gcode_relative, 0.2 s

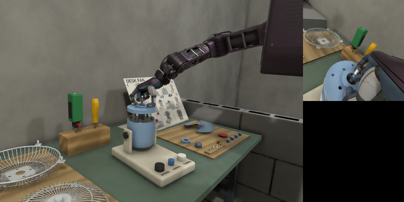R 478 108 196, -8 31 -95, 93 38 4, 23, tips 13 15 91, 13 63 92, 5 38 53, -8 35 47, -18 35 42. Base. Camera -21 635 363, 64 -74 -20, -75 -66 4

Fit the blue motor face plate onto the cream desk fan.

G91 G1 X0.3 Y-0.1 Z-3.7 A0.0 B0.0 C0.0 S8.5
